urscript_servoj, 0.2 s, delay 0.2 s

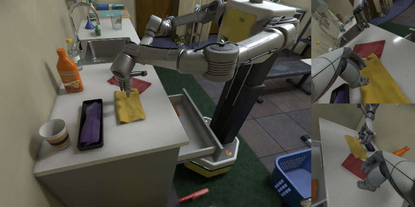R joints 38 59 -41 131 53 -68 30, 576 -174 1032, 4 3 -100, 76 65 5, 33, tips 15 26 134, 24 75 135, 6 75 135, -11 76 131. L joints 80 38 -77 70 120 -58 -56, 729 71 1000, -1 -2 -100, 2 100 -2, 34, tips 14 -25 134, 24 -75 135, 6 -76 135, -12 -76 131. Torso joints 792. Base. Camera 790 746 1505, -23 -72 -66, -96 28 3
servoj([0.6683, 1.0215, -0.7139, 2.2786, 0.9265, -1.1784, 0.5202]) # right
rq_move(173) # right
set_thumb([0.015, 0.026, 0.134]) # right
set_index([0.024, 0.075, 0.135]) # right
set_middle([0.006, 0.075, 0.135]) # right
set_ring([-0.011, 0.076, 0.131]) # right
servoj([1.3948, 0.6698, -1.3389, 1.2139, 2.0993, -1.0132, -0.9692]) # left
rq_move(172) # left
set_thumb([0.014, -0.025, 0.134]) # left
set_index([0.024, -0.075, 0.135]) # left
set_middle([0.006, -0.076, 0.135]) # left
set_ring([-0.012, -0.076, 0.131]) # left
set_torso([0.792])
set_base([0.000, 0.000, 0.0000])

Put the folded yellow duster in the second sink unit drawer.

servoj([0.6618, 1.0296, -0.7089, 2.2862, 0.9276, -1.1758, 0.5205]) # right
rq_move(174) # right
servoj([1.3985, 0.6727, -1.3426, 1.2279, 2.0966, -1.0067, -0.9592]) # left
set_thumb([0.015, -0.025, 0.134]) # left
set_base([0.009, 0.017, -0.0009])
